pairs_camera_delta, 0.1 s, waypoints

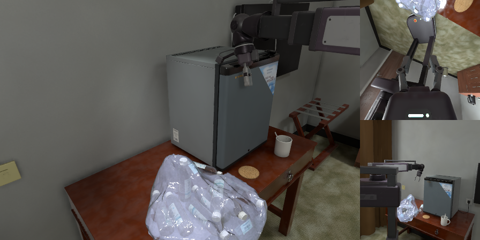R 236 -127 797, 14 99 8, 45 -14 88, 40. Camera 1488, -4 -90 -43

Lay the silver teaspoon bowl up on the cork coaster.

position x=+60 y=-18 z=+40 rotation rx=+1.9 ry=+2.3 rz=+3.7
